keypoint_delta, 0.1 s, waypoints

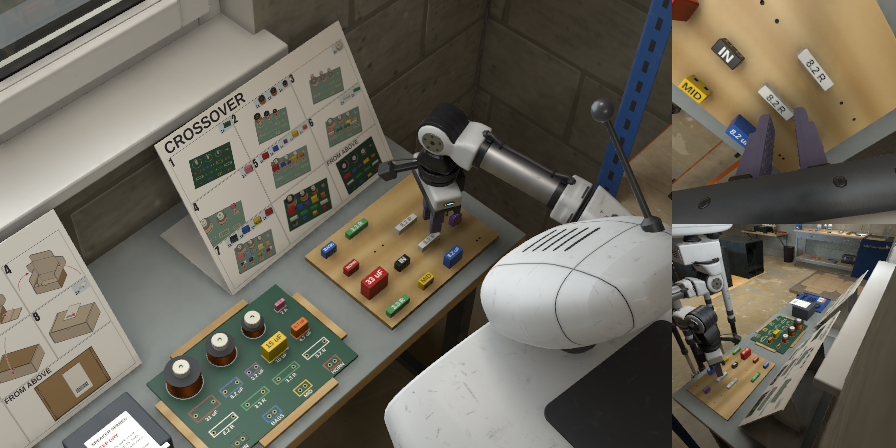R 168 1343 1105, 0 100 0, -29 0 96, 21. Base. Camera 2180, 0 77 63, 100 0 0

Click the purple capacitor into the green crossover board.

R533499526513499507489500494 B500499500
